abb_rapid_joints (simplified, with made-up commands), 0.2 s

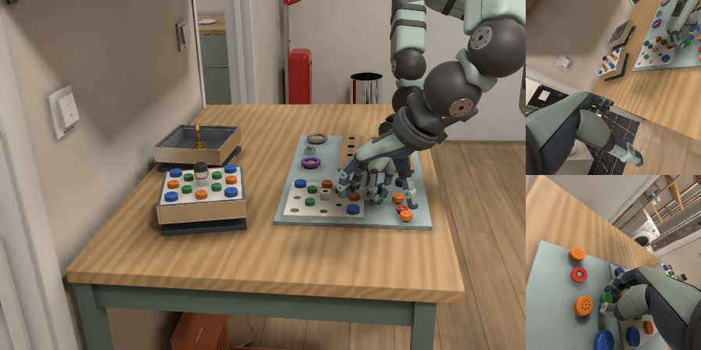R joints 114 9 47 120 24 27 -38, 408 27 30, 0 -1 -100, 69 72 0, 17, tips 13 25 105, 20 54 106, 5 54 106, -9 34 55. L joints 143 0 -59 124 -68 -7 -49, 415 339 182, 1 0 -100, -90 44 -1, 81, tips 13 10 103, 18 -89 104, 3 -89 105, -11 -90 102. Torso joints 734. Base. Camera 439 1123 563, 17 -90 -40, -98 -16 -5
T_ROB_R: MoveAbsJ [114.2,9.4,46.6,120.3,23.5,27.1,-38.3], v10, fine, tool0;
T_ROB_R: g_MoveTo 17.0;
T_ROB_R: Set_thumb [12.7,24.8,105.2];
T_ROB_R: Set_index [20.3,54.3,105.5];
T_ROB_R: Set_middle [5.5,54.5,105.7];
T_ROB_R: Set_ring [-8.5,33.6,55.1];
T_ROB_L: MoveAbsJ [143.0,-0.2,-59.0,123.8,-68.2,-6.9,-49.0], v10, fine, tool0;
T_ROB_L: g_MoveTo 80.6;
T_ROB_L: Set_thumb [12.6,10.3,103.3];
T_ROB_L: Set_index [17.8,-89.0,104.3];
T_ROB_L: Set_middle [3.3,-89.5,105.3];
T_ROB_L: Set_ring [-10.6,-90.1,102.1];
Set_torso [734.3];
Set_base [0.0,0.0,0.0];

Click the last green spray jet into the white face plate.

T_ROB_R: MoveAbsJ [114.2,9.4,46.5,120.2,23.5,27.1,-38.4], v10, fine, tool0;
T_ROB_R: g_MoveTo 0.5;
T_ROB_R: Set_thumb [13.7,33.8,102.2];
T_ROB_R: Set_index [19.3,50.3,104.5];
T_ROB_R: Set_middle [5.5,50.5,103.7];
T_ROB_R: Set_ring [-8.5,33.6,53.1];
Set_base [0.0,0.1,0.0];
